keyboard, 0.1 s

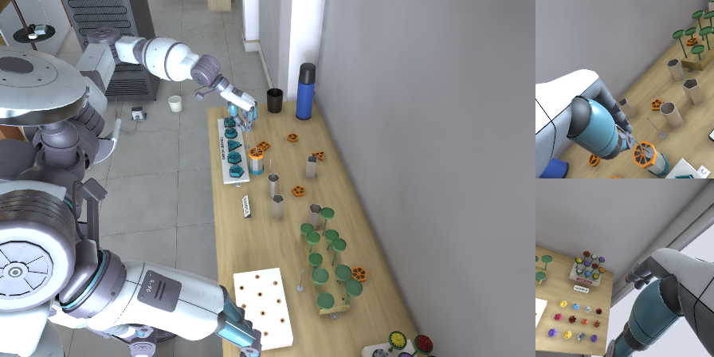R -94 485 177, 0 100 0, 99 0 -12, 119, tips 21 -14 152, 30 130 154, 6 130 155. L -76 834 1068, 12 99 -2, -97 12 20, 0, tips 21 -46 153, 25 -65 155, 9 -55 84. Base. Camera 1931, 0 72 69, 100 0 0

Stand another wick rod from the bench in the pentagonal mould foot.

L> a11 f17 s1
